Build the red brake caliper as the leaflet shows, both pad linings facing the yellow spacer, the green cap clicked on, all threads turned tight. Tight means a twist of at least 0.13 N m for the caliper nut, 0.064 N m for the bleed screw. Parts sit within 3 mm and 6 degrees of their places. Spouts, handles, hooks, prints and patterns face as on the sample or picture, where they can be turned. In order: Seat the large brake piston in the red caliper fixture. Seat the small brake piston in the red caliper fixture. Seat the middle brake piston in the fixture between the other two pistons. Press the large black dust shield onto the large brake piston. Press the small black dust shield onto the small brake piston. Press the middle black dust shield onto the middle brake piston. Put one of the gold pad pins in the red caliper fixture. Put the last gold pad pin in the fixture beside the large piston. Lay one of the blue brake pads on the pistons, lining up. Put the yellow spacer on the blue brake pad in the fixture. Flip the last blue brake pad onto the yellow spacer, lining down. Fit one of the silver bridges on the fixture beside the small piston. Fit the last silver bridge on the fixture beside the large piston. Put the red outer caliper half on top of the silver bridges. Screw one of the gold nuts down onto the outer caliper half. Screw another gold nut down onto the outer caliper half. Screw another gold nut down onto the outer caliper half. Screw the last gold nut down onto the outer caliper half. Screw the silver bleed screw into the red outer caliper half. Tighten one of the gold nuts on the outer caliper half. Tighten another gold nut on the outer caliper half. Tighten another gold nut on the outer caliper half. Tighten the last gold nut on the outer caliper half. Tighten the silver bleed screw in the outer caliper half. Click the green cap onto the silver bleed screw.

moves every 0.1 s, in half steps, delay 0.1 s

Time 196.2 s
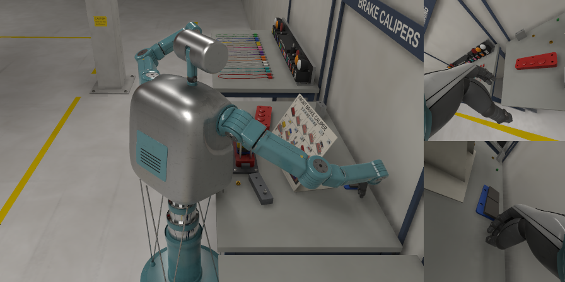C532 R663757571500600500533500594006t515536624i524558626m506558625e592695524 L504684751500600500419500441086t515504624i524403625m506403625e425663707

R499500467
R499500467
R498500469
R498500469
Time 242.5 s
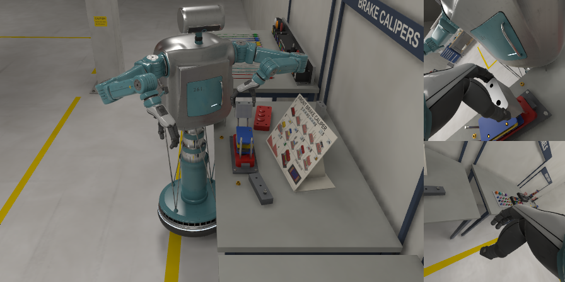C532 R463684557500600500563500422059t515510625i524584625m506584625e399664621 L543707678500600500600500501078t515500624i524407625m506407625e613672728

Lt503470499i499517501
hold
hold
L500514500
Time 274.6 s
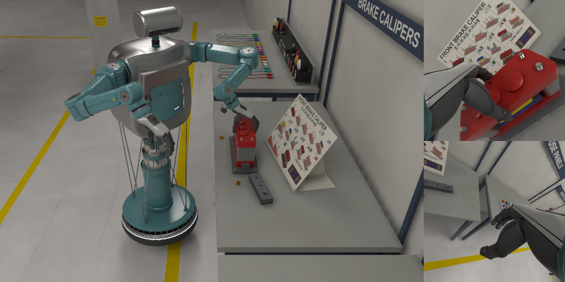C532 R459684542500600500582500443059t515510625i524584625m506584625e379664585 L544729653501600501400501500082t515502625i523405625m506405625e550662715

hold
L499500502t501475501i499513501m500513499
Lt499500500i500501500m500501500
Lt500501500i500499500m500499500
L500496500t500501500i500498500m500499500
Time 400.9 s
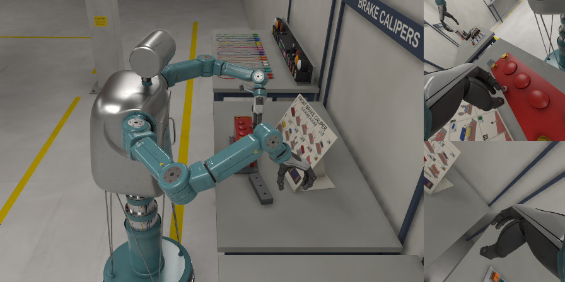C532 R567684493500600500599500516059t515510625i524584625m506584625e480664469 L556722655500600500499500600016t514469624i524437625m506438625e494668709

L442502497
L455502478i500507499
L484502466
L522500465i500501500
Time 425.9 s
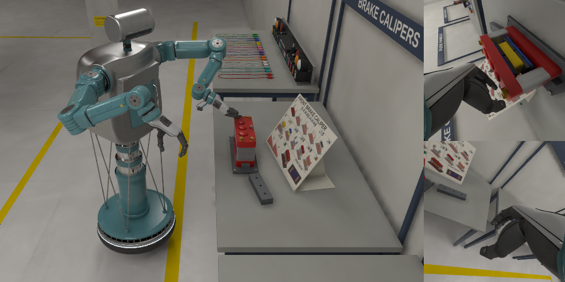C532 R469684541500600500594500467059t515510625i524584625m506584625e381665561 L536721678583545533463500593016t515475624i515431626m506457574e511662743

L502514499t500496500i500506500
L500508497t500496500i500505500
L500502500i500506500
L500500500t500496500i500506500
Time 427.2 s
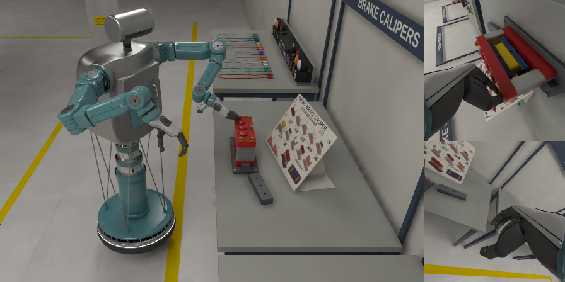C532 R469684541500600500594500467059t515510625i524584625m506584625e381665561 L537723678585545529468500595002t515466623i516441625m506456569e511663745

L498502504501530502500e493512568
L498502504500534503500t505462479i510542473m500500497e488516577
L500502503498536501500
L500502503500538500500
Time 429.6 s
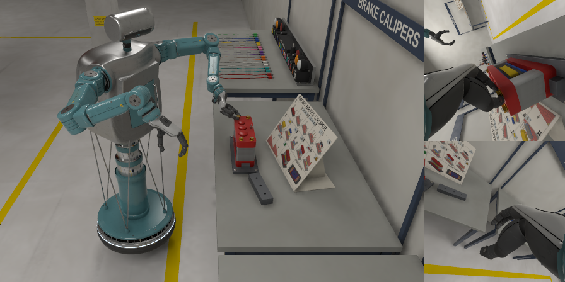C532 R469684541500600500594500467059t515510625i524584625m506584625e381664561 L536723679584545470534499594010t517470623i515434626m507455563e501666779

L514474514500498503500t498508501i500497499m500502505
L528468531501494504500t499502501m500500506
L543468550501488504500t499498500m500500506
L555470561499486506500m500499505e469494544
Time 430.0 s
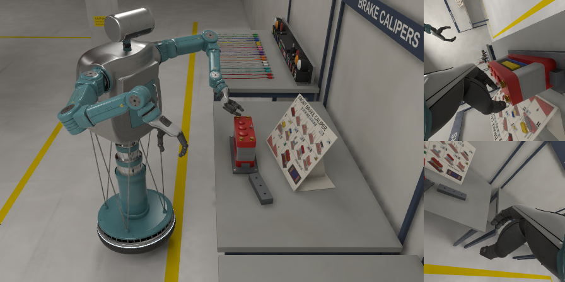C532 R469684541500600500594500467059t515510625i524584625m506584625e381664561 L541718684584547473531500595020t516479624i515429625m507457570e499663783

L555474561499486506500m500500502e470498540
L546478553501488504500m499500502e476498530
L533484538500492503500e482502520
L519490520
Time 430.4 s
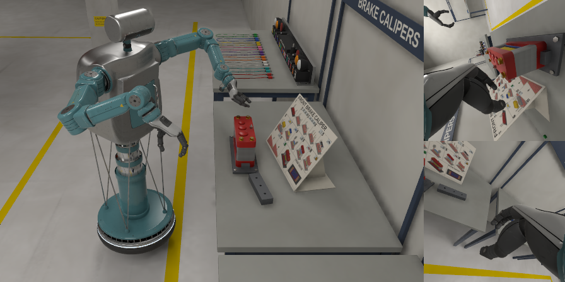C532 R469684541500600500594500467059t515510625i524584625m506584625e381665561 L552713696584550480522501598019t515477624i515429625m506457574e492662792

L506496508500498500500
hold
hold
hold
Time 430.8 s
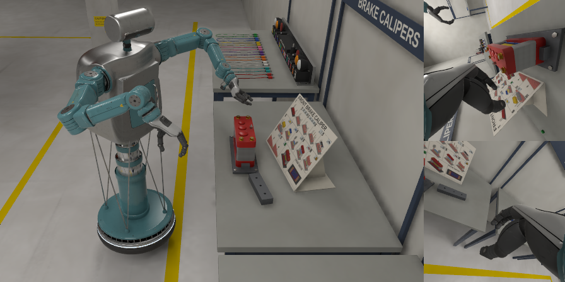C532 R469684541500600500594500467059t515510625i524584625m506584625e381664561 L553712697584550481521501598019t515477624i515429625m506457574e492662792

hold
hold
L499502498
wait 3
B501498497
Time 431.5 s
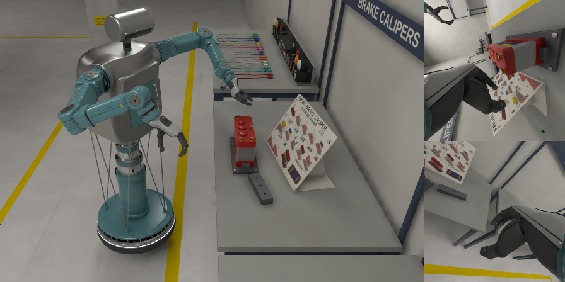C532 R469684541500600500594500467059t515510625i524584625m506584625e381664561 L552712697584550481521501598019t515477624i515429625m506457574e492662792

B503495487
B505489472
B507484458
B509479446
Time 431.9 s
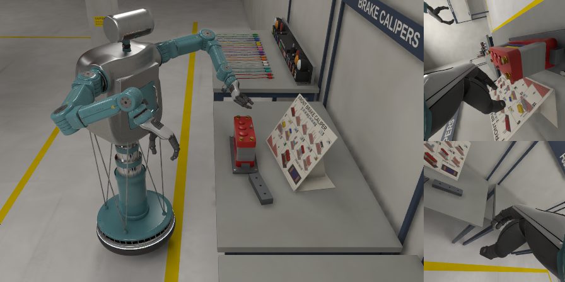C532 R456684531500600500591500459059t515510625i524584625m506584625e370664558 L552713680583550475529501596019t515477624i515429625m506457574e499662779

B510475437
B511473432
B512472429
B512472428
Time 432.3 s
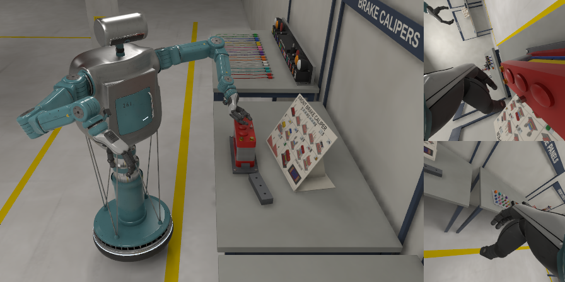C532 R419684508500600500581500442059t515510625i524584625m506584625e340664553 L543712635576550458548501588019t515477624i515429625m506457574e511662743

B511473431
B509476438
B508479448
B507484459
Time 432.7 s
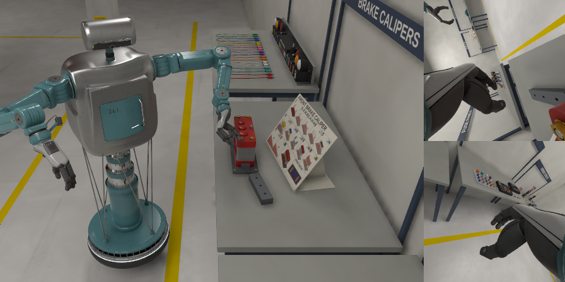C532 R380684495501600500569500427059t515510625i524584625m506584625e311664554 L526712596567550445563501577019t515477624i515429625m506457574e516662708

B505490472
B502495486
hold
hold
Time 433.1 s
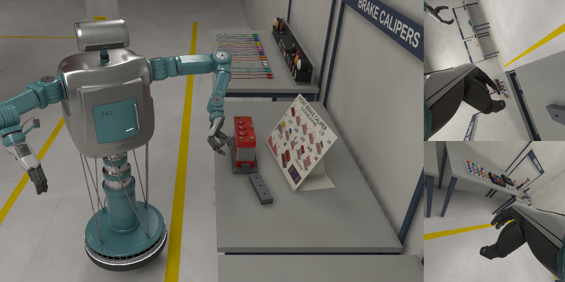C532 R368684493501600500564500424059t515510625i524584625m506584625e303664555 L520712585563550441568501574019t515477624i515429625m506457574e516662698

hold
hold
hold
hold
hold
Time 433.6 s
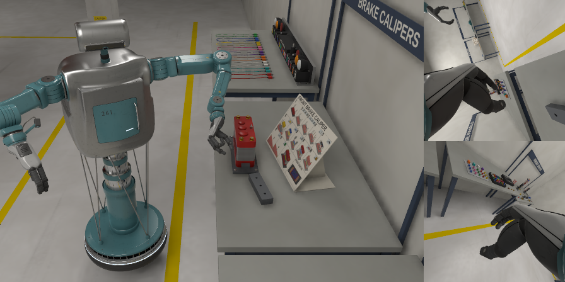C532 R369684493500600500565500424059t515510625i524584625m506584625e303664555 L520712586563550441568501574019t515477624i515429625m506457574e516662698

L505480510
L507458522e492494533
L511432534500496500500e489498551
L514416544502494501500e481508561
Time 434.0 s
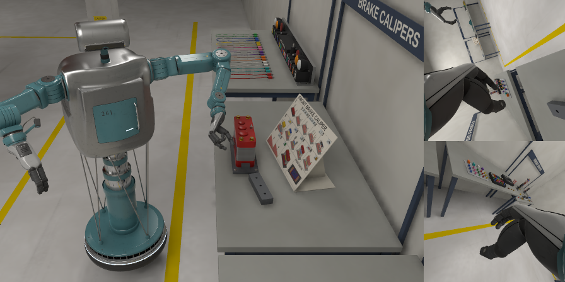C532 R369684493500600500565500424059t515510625i524584625m506584625e303664555 L522704590564550442567501574019t515477624i515429625m506457574e514661704

L514406548501494503500e479516561
L513404550501492503500
L515404552503490503500
L518406556504490501500
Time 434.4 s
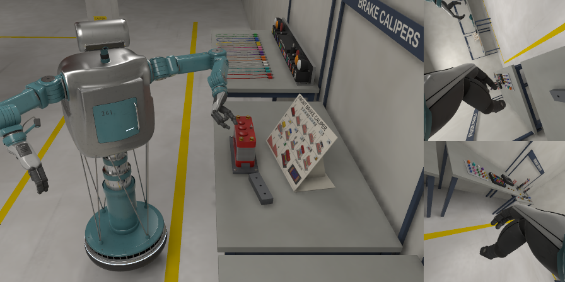C532 R369684493500600500565500424059t515510625i524584625m506584625e303664555 L525684601566552446562502578019t515477624i515429625m506457574e510664716

L518416565502490501500
L522430577501490503500
L528450590501488503500
L531468599501488503500
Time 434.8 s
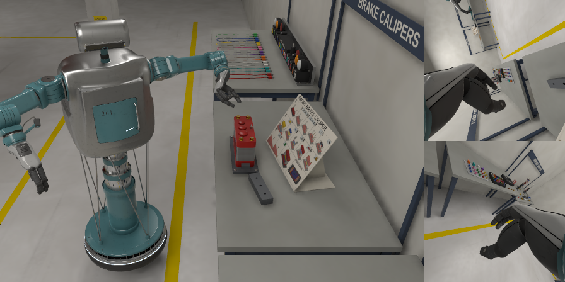C532 R369684493500600500565500424059t515510625i524584625m506584625e303664555 L528670614569553451557501582019t515477624i515429625m506457574e507668722

L532484604502488501500e460554545
L533496604502488501500e458558538
L533504604502488501500e454558536
L533512604502488501500e455550530
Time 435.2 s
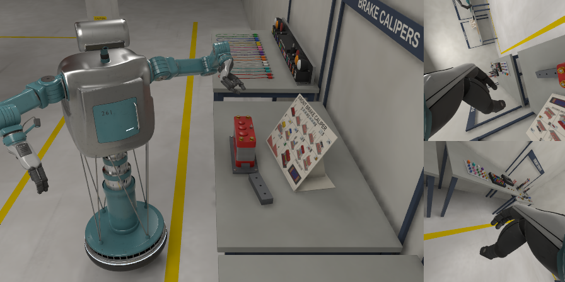C532 R369684493500600500565500424059t515510625i524584625m506584625e303664555 L535667636572554457551501586019t515477624i515429625m506457574e498679731

L533528600502488501500e448554532
L530546592502488501500e443554528
L526566580502488501500e437554526
L520582565502488501500e431556523
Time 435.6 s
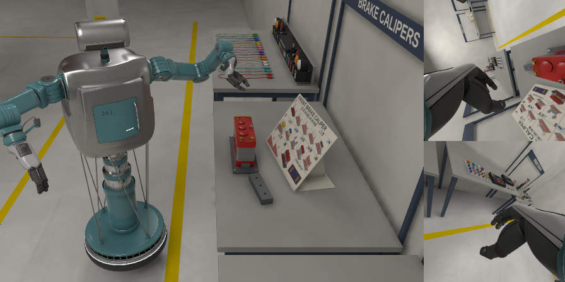C532 R369684493500600500565500424059t515510625i524584625m506584625e303664555 L542677659576555464543501590019t515477624i515429625m506457574e484693739

L516594553502488501500e428552520
L515600546500488500500e429550512
L514600544500490500500
L512600543500490500500e434518518
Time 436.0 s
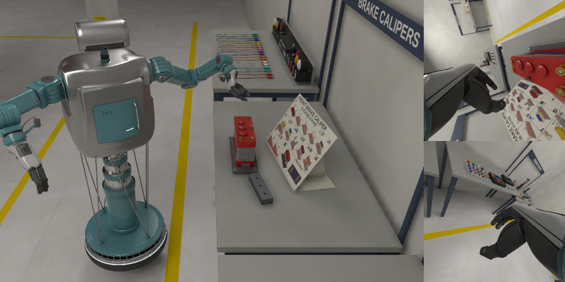C532 R369684493500600500565500424059t515510625i524584625m506584625e303664555 L545694668578555469536501593019t515477624i515429625m506457574e473702741

L512598543500492500500e438490530
L512594543500494500500e449474532
L511578534e469470527
L508558524502498501500e484474520
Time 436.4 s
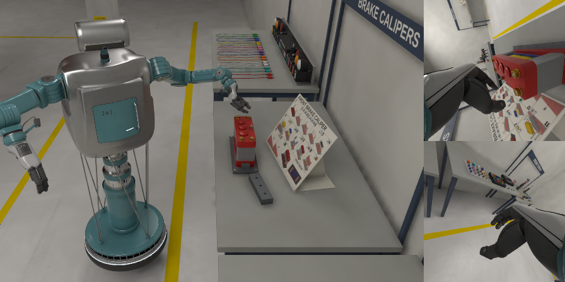C532 R369684493500600500565500424059t515510625i524584625m506584625e303664555 L548716678580554473532501595019t515477624i515429625m506457574e459700747

L504532512e494484511
hold
hold
hold
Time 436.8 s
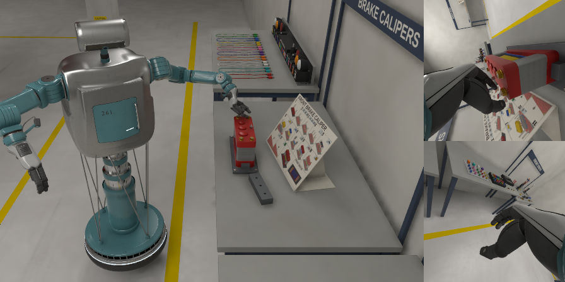C532 R369684493500600500565500424059t515510625i524584625m506584625e303664555 L548720679580555474531500595019t515477624i515429625m506457574e458699748

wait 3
L499498502
hold
L500500500
hold
hold
L501510496500486500500t500498500i500502500e496484509
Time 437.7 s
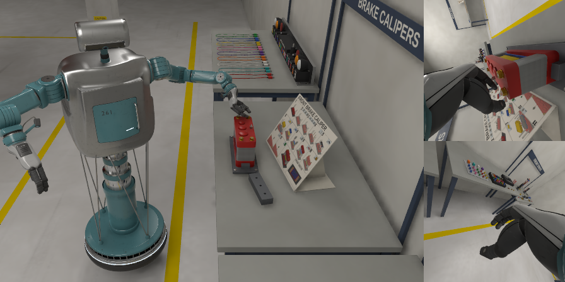C532 R369684493500600500565500424059t515510625i524584625m506584625e303664555 L548720680579555474531500595019t515477624i515429625m506457574e458698749

L501520492501476498500t500496500i500505500e496466518
L497516490e498466516
L498508495498494499500t500496500i500505500e503476510
Lt500497500i500505500
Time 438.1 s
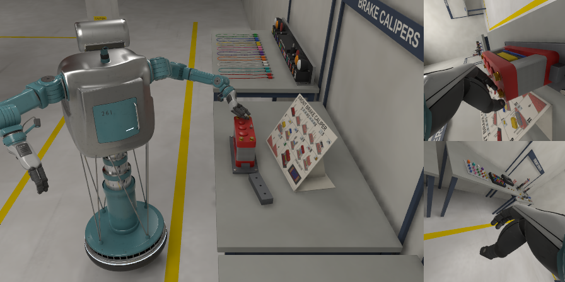C532 R369684493500600500565500424059t515510625i524584625m506584625e303664555 L548723679582554483521499598014t515474624i515432625m506457574e458693751

L500502500500500500500t500497500i500505500
Lt500497500i500505500
Lt500497500i501505500
Lt500497500i501505500
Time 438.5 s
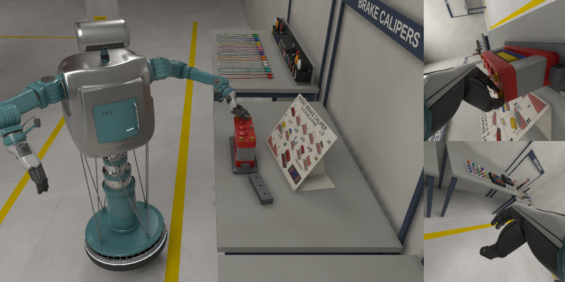C532 R369684493500600500565500424059t515510625i524584625m506584625e303664555 L548723679582554483520500598008t515470624i515438626m506457574e458692752

Lt500499500i500502500
Lt501485495i502516494m500500498
L501500503500502500500t504469487i506531484m501500497
L501502503500510500500t505458478i509540474e504494501
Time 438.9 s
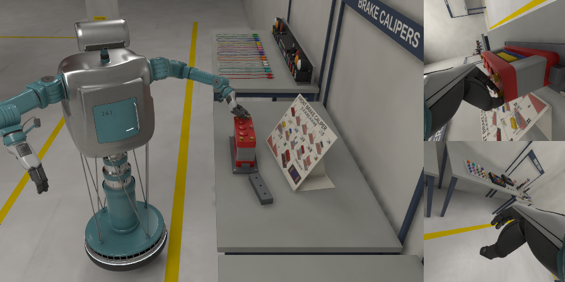C532 R369684493500600500565500424059t515510625i524584625m506584625e303664555 L548723679582554483520500598004t515468624i516441625m506457573e458692751

L500502504500518500500t504465483i507534480m500500497e508492501
L500502504500524500500t503472488i506528486m500500497e514498497
L502502505502528501500t502479492i504523490m500500497e517502496
L502500505502532501500t503474489i505527487m500500497
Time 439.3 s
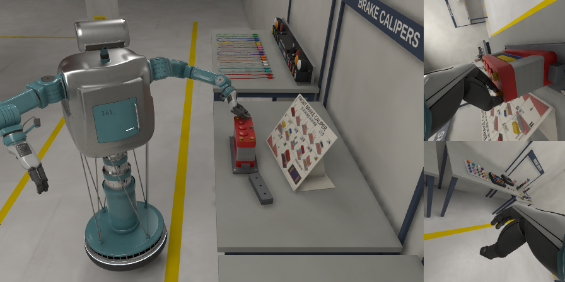C532 R369684493500600500565500424059t515510625i524584625m506584625e303664555 L548723679579554472534500594003t516467624i516442625m506456570e460691751

L502502505500536500500t503470486i506531483m500500497
L502504505500538500500t503467483i506535479m500500497
L502502505500540500500t504463481i508538476m500500497
L504502506502540501500t504462479i508540474m500500497
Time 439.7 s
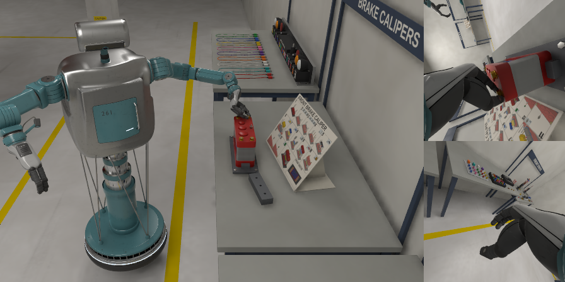C532 R369684493500600500565500424059t515510625i524584625m506584625e303664555 L548723679570554453556500583002t516466623i516441625m507456566e467694748

L505502504502540501500i509540474
L503502503502540501500t503463480m500499498e554494475
L503502503500542500500
L504502501500540500500
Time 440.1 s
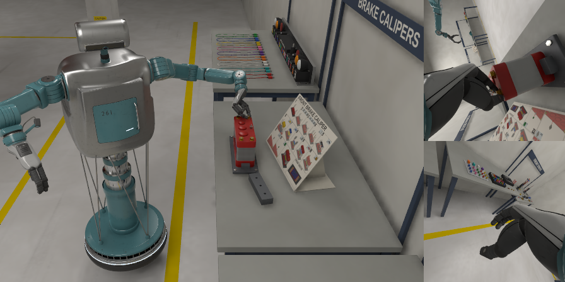C532 R369684493500600500565500424059t515510625i524584625m506584625e303664555 L549723679553554435578500563002t517465623i516440625m507456564e478693743

L504502501502536501500
L504502501502534501500
L504502501502532501500
L502502501502528501500
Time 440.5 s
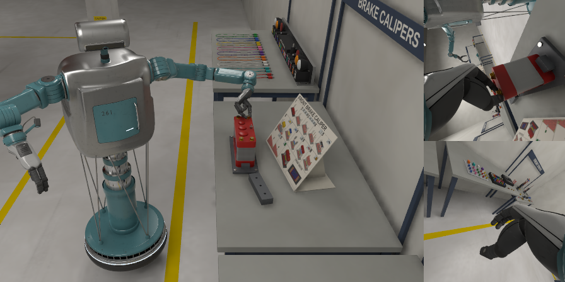C532 R369684493500600500565500424059t515510625i524584625m506584625e303664555 L549723680535554423591500541002t517465623i516440625m507455563e489689736

L502502501502524501500t502464481i509542473
hold
L500502500500506500500
hold
